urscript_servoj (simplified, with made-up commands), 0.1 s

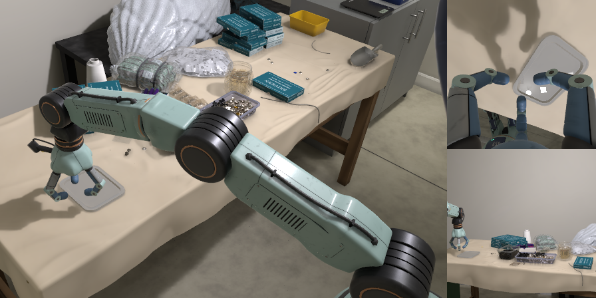R joints 30 50 42 7 73 103, 589 -341 42, 5 -3 -100, -70 -71 -1, 44, tips 0 -30 133, 26 15 133, -26 15 133. Torso joints 90. Camera 315 438 796, -7 -78 -62, -100 4 7
servoj([0.5310, 0.8772, 0.7408, 0.1167, 1.2704, 1.7985])
rq_move(176)
set_thumb([0.000, -0.030, 0.133])
set_index([0.026, 0.015, 0.133])
set_middle([-0.026, 0.015, 0.133])
set_torso([0.090])

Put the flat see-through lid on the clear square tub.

servoj([0.5338, 0.9714, 0.6078, 0.1172, 1.3573, 1.8176])
